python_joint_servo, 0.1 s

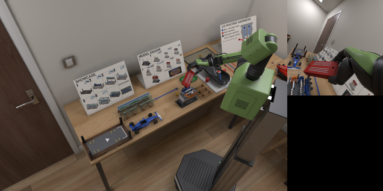R joints -33 66 90 35 64, 409 -380 236, 46 44 -77, 75 28 60, 50, tips 15 15 124, 23 80 125, 6 80 125, -10 44 55. Torso joints 877. Base. Camera 152 890 1447, 30 -56 -77, -88 -47 0
arm.servo_j([-0.581, 1.149, 1.571, 0.605, 1.112])
arm.gripper.move(0.050)
arm.move_thumb(0.015, 0.015, 0.124)
arm.move_index(0.023, 0.080, 0.125)
arm.move_middle(0.006, 0.080, 0.125)
arm.move_ring(-0.010, 0.044, 0.055)
torso.move(0.877)
base.move(0.000, 0.000, 0.000)

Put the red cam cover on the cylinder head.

arm.servo_j([-0.604, 1.129, 1.567, 0.633, 1.343])
arm.gripper.move(0.035)
arm.move_thumb(0.019, 0.054, 0.112)
arm.move_index(0.022, 0.059, 0.122)
arm.move_middle(0.006, 0.061, 0.120)
